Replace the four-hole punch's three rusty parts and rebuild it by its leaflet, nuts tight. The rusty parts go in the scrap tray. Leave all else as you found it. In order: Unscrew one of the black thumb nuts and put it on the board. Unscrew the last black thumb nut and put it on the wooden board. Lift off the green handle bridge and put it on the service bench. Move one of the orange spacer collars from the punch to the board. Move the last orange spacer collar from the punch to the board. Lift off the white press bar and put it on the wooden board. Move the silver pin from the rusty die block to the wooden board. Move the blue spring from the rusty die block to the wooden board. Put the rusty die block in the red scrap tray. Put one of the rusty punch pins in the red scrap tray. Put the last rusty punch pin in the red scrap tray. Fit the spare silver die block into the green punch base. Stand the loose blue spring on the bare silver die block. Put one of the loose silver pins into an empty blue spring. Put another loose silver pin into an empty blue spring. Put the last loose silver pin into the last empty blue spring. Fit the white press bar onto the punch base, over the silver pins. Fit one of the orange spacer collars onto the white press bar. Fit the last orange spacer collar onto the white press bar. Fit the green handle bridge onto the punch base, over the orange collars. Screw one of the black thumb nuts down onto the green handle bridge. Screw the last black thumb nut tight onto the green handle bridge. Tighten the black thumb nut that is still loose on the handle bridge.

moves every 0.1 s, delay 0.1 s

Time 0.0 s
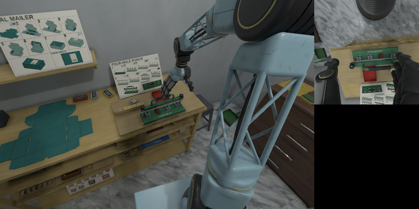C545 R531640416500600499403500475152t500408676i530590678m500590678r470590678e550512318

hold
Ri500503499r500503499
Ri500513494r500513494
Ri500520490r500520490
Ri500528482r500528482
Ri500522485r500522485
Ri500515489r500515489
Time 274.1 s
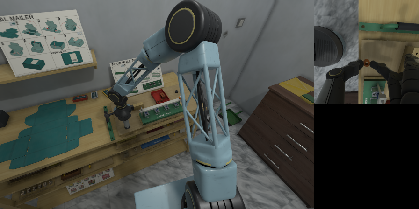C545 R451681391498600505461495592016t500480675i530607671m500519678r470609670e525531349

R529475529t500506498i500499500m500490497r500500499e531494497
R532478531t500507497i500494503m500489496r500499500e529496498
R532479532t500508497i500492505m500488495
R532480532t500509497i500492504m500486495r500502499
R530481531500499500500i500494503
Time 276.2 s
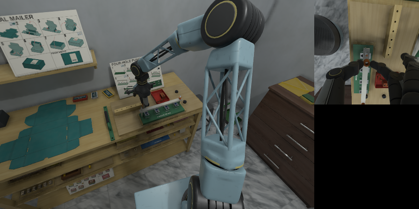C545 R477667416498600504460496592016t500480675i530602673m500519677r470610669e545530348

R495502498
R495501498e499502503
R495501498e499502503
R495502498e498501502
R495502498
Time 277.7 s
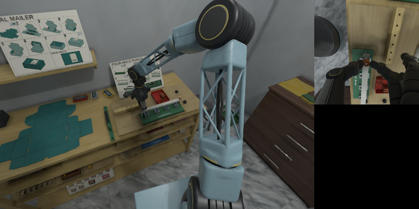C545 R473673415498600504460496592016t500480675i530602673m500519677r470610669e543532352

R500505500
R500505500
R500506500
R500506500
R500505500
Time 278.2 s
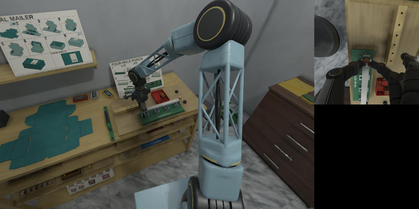C545 R473676415498600504460496592016t500480675i530602673m500519677r470610669e542534354

R500505500
R500504500
hold
hold
R500501500t500503499m500496499
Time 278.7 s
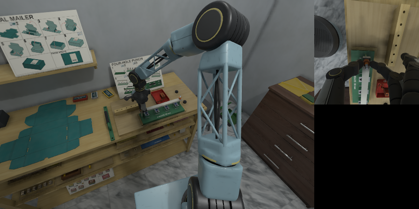C545 R473678415498600504460495592016t500479675i530602673m500518677r470610669e542534354

Rt500501500m500499500r500501500
R500501500t500499500m500501500
hold
Rt500499500m500501500r500500501
Rt500499500m500501500r500498502
R501498500t500496500m500504500r500498501
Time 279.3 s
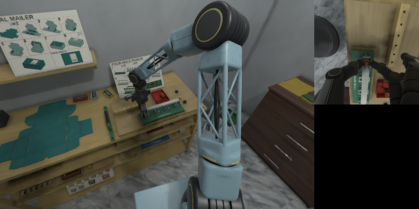C545 R473678415498600504460496592019t500478676i530602673m500520678r470611668e542534354

R501494500t500493500i500509495m500505500r500505496
R500486500t500494500i500514491r500510492
R498478500i500516490m500503500r500513490e505493491
R490470499t500499500i500514490r500510492e502491489
R481467498500499500500i500510492r500507494e496492490
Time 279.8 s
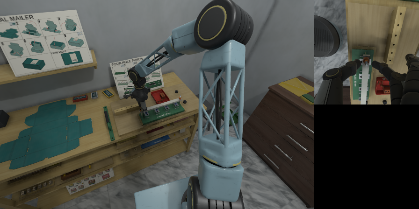C545 R473671415498600504460495592030t500472676i530617664m500525678r470619662e543531350

R468483497500490500500
R459504496499480499500i500504497r500502498
R455515497499472499500i500505496
R456516496499468499500i500504497r500501499
R458515496500466500500e485528528
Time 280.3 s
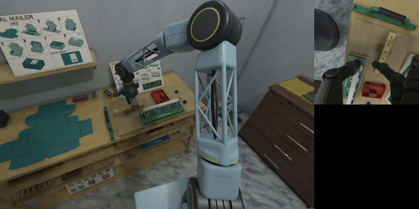C545 R453668413498600503433497574030t500472676i530625657m500526678r470624657e535538359

R458515497500466500500e485530527
R458515496500467500500e481530525
R457515496500467499500e477530522
R458515496501467499500e475531520
R458515496501467500500
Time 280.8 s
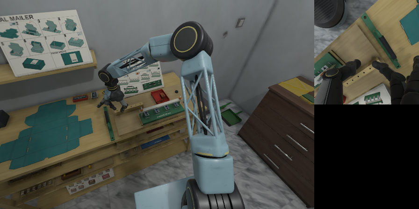C545 R430676412499600500402499518030t500472676i530625657m500526678r470624657e524556372

R459515496501467500500
R462515497501469500500
R475516498501477500500
R489515499501485500500
R498509500501493500500
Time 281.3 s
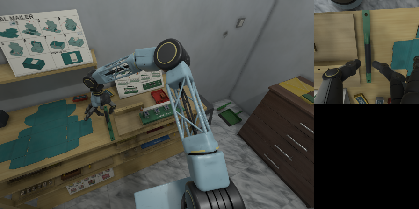C545 R412685410500600500406500465030t500472676i530625657m500526678r470624657e512569378

R500504500500498500500
hold
hold
hold
hold
hold
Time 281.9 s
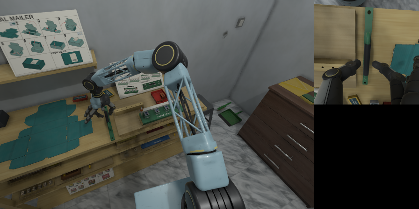C545 R411686410500600500408500461030t500472676i530625657m500526678r470624657e512570379

R500506500t500503500m500497500
R500512500t500505500m500496500e500508505
R499514500
R500511500t500505500m500496500
R500506499t500505500m500496500
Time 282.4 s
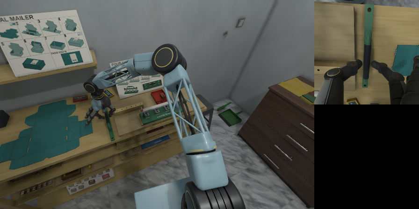C545 R411692410500600500408500461022t500476676i530625657m500522678r470624657e511573380

Rt500505500m500496500
Rt500505500m500496500
Rt500504499i500499501m500493498r500499501
Rt500514494i500494505m500478490r500495504
Rt500524488i500493506m500464481r500493506
R500497500t500526487i500493506m500461478r500492506
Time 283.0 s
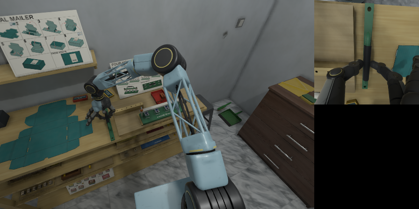C545 R411693410500600500408500461014t500481675i530621660m500518677r470621660e511573380

R500492500t500527487i500492506m500460478r500492506
R500484500t500526487i500492506r500492506
R501476500i500492506r500492505
R505464501i500492505m500461478r500492505
R512457503500501500500i500492505r500492505e518479492
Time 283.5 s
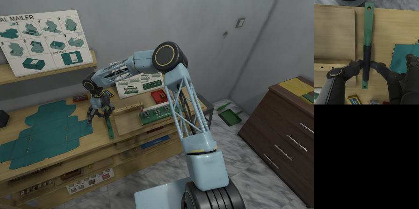C545 R412683410500600500408500461013t500481675i530610669m500518677r470609668e514567378

R525462505500503500500i500492505r500492505
R536473508500507500500i500492505r500492504
R539481508500512500500r500491504
R538485507499516500500r500493504
R537487507499517500500e526483490
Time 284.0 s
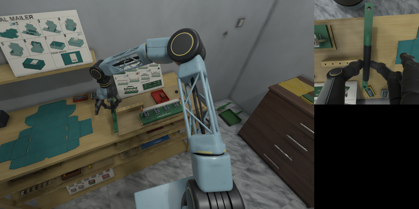C545 R429668414499600500403499478013t500481675i530599675m500518677r470597675e529555372

R538487508500518500500e526483489
R538486508500518500500
R537486508499518499500
R536487508499518499500
R537487508500518500500
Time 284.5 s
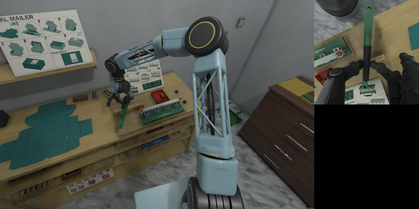C545 R450662418500600500401500512013t500481675i530599675m500518677r470595676e541545365

R538486507500518500500e521485485
R537486507499517499500
R537487508499517499500
R537487507500518500500
R537486508500518500500
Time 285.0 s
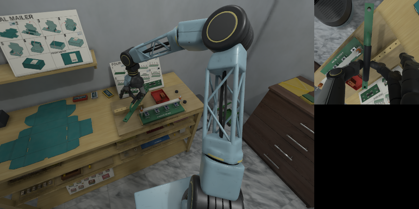C545 R470655422500600500410499545013t500481675i530599675m500518677r470595676e552536355

R537486508500518500500e515488484
R537487508499518499500
R538487507500518499500
R536487507500517500500
R537487508500517500500
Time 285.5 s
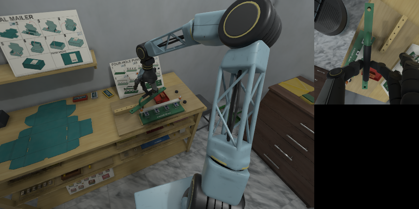C545 R491648426500600501431499572013t500481675i530599675m500518677r470595676e559529346

R538488508500518500500e511492486
R536491507500518500500e510494489
R530505506499517499500
R520519505499516499500
R510523502500510500500
